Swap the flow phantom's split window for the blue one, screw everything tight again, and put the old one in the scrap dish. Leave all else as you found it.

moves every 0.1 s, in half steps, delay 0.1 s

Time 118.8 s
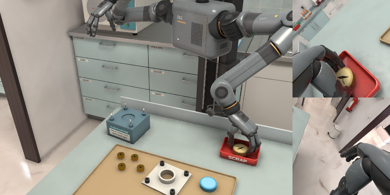C529 R448597586500600500422500438096t517487622i529606623m506607625r482607621e459600677 L584670458500600500419500559047t517487624i526424625m506423624r487458557e633571502

hold
hold
L500506500
L501500498500500500500
hold
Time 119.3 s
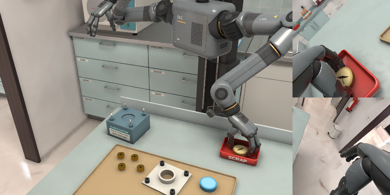C529 R448597587500600500422500438096t517487622i529606623m506607625r482607621e459600677 L584670458500600499419500559047t517487624i526424625m506424624r487458557e632571502

L500502500
hold
hold
L500500500
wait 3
L500504500500498500500t501487499i500506499m500506499r500499499
L499506502500496500500t500496500i500502500m500502500r500499500
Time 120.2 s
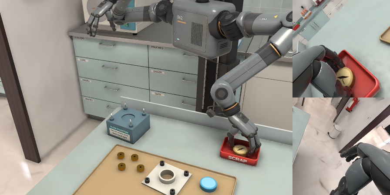C529 R448597586500600500422500438096t517487622i529606623m506607625r482607621e459600677 L584670458500600500419500559047t517487624i526424625m506424624r487458557e632571502

L499506502501500498500t500501500i500499500m500499500r500501500
L500502500t500501500i500499500m500499500r500501501
L500484500502502501500t500502500i500498500m500498500
L499460497500504500500t501500500i500499500m500499500
